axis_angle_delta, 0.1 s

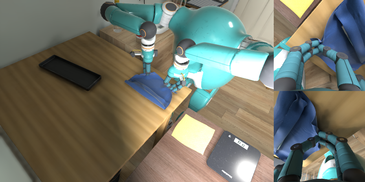R 353 -92 31, -7 5 -100, -60 -80 0, 0, tips 0 -6 143, 12 6 145, -12 6 145. L 331 63 30, -5 -7 -100, 81 -58 0, 0, tips 0 5 142, 12 -8 145, -12 -6 144. Base. Camera 864 375 622, -47 -49 -73, -76 64 6

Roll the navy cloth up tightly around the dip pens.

right position: 0.2 0.0 0.6; rotation: 0.59 0.73 -0.33 4.1; thumb: 0.0 0.5 -0.2; index: 0.0 -0.4 -0.1; middle: 0.0 -0.4 -0.1
left position: 0.2 0.1 0.5; rotation: -0.82 0.52 0.24 3.6; gripper: 0.0; thumb: 0.0 -0.3 -0.1; index: 0.0 0.3 -0.1; middle: 0.0 0.2 0.0
base: 0.0 0.0 0.0
